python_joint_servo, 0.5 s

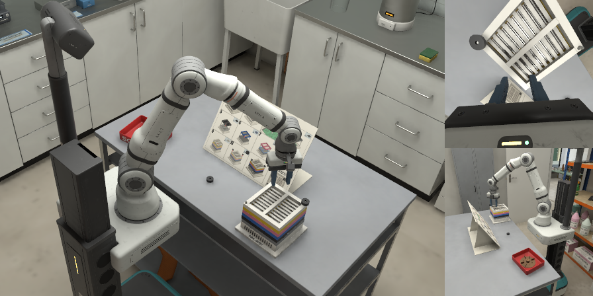R joints 42 19 108 0 52 85, 421 -324 1029, 1 -1 -100, -80 60 -1, 40. Torso joints 513. Base. Camera -716 -1026 2283, 58 50 -65, 68 -73 6
arm.servo_j([0.731, 0.335, 1.892, -0.001, 0.904, 1.481])
arm.gripper.move(0.040)
torso.move(0.513)
base.move(0.000, 0.000, 0.000)

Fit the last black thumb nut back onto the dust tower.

arm.servo_j([0.545, 0.214, 2.174, 0.008, 0.748, 0.837])
